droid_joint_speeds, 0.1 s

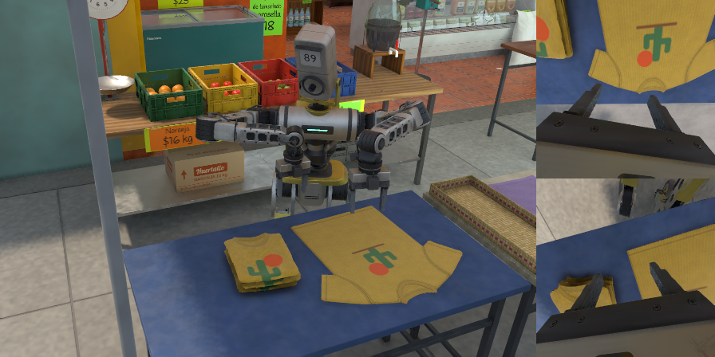R joints 105 33 -93 125 104 -88 65, 314 -82 158, 0 -1 -100, -44 90 -1, 81. L joints 122 18 -118 63 -61 87 -130, 558 148 257, 9 4 -99, -21 98 2, 81. Torso joints 334. Base. Camera 1924 -64 1091, -87 -6 -48, -7 100 2

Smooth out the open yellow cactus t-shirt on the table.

[-0.13, -0.18, -0.05, 0.00, -0.15, 0.16, 0.12, 0.32, -0.30, 0.01, -0.14, -0.25, -0.20, -0.29, 0.03, 0.32, 0.002, 0.000, 0.000, 0.00]
